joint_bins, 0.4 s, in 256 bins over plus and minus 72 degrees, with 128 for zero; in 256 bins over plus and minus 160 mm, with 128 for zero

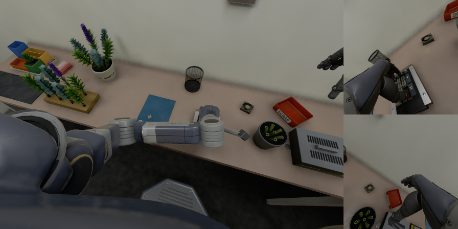R joints 59 81 -52 98 65 -96 25, 517 -314 1164, 0 0 -100, 100 0 0, 96, tips 15 -12 123, 21 106 124, 4 106 125, -13 107 122, -28 104 102. L joints 6 36 -78 99 -9 -94 74, 438 -47 900, 15 1 -99, -99 -4 -15, 29, tips 15 -17 124, 15 -79 125, 6 -44 74, -10 -41 66, -21 -39 59. Torso joints 622. Base. Head 17 59. Camera 99 19 1468, 49 16 -86, 30 -95 0

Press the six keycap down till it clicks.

128 128 128 128 128 128 128 255 128 128 128 128 128 128 128 128 128 128 128 128 128 128 128 129 134 132 127 134 130 123 71 128 127 128 128 128 128 128 128 128 128 128 128 128 128 128 128 128 128 128 128 128
